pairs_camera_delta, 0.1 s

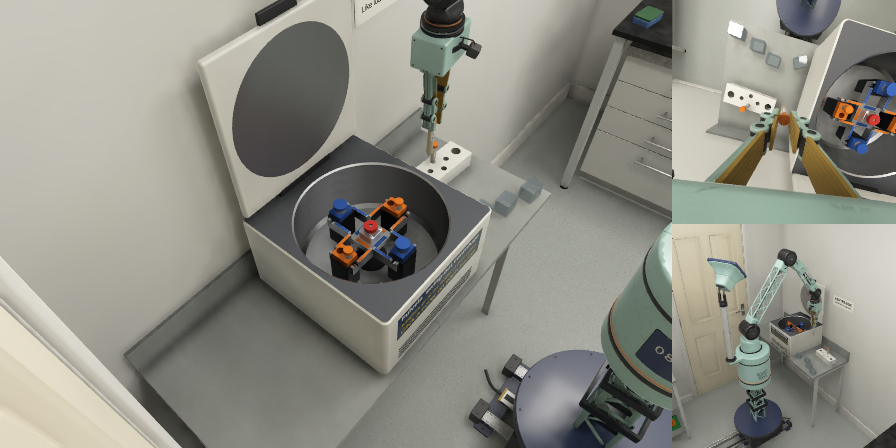R 235 -258 1257, 6 62 78, -57 66 -48, 20. Base. Camera 1167, -6 -64 -77

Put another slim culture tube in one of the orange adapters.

position x=-28 y=+12 z=-47 rotation rx=-0.8 ry=+2.7 rz=+3.7 grip=-20
